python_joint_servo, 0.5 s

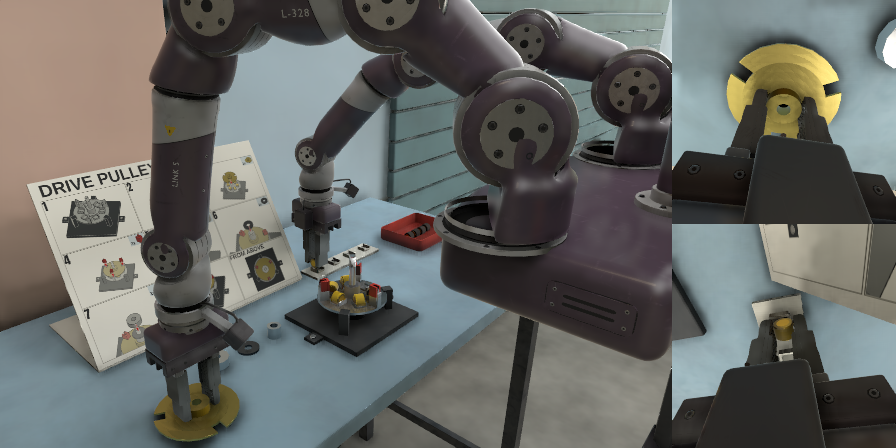R joints -17 69 18 51 0 41 -73, 561 -38 874, 1 0 -100, 100 0 1, 19. L joints 32 46 34 90 0 11 -32, 369 378 868, -1 0 -100, 0 -100 0, 34. Torso joints 827. Base. Camera -162 676 1344, 64 -68 -36, -73 -68 0
right.servo_j([-0.293, 1.206, 0.320, 0.885, -0.002, 0.714, -1.280])
right.gripper.move(0.019)
left.servo_j([0.552, 0.805, 0.589, 1.569, 0.003, 0.184, -0.551])
left.gripper.move(0.034)
torso.move(0.827)
base.move(0.000, 0.000, 0.000)

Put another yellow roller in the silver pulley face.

right.servo_j([-0.321, 0.932, 0.393, 1.102, 0.000, 0.704, -1.502])
right.gripper.move(0.010)
left.servo_j([0.553, 0.804, 0.589, 1.571, 0.004, 0.182, -0.554])
left.gripper.move(0.000)
